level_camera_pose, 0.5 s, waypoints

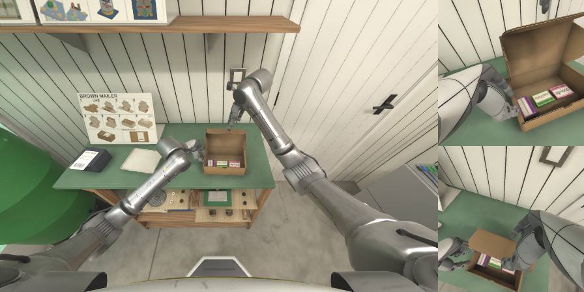R 48 445 533, -36 88 -30, 6 35 93, 31, tips 13 18 134, 16 84 135, 7 47 80, -11 44 71. L -81 608 474, 43 90 -3, -5 -1 -100, 13, tips 15 -30 134, 16 -71 135, 7 -47 80, -11 -43 71. Base. Head 0 48. Camera 695, 0 74 67, 100 0 0
R512611383464588470506535593031t500500500i500500500m500500500r500500500 L480652369543590497495499400013t500500500i500500500m500500500r500500500 B500500500 E500500

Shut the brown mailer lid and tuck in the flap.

R512619386463584460506545589031m499500500 L480655369542591495495497400021t500500501i496485501
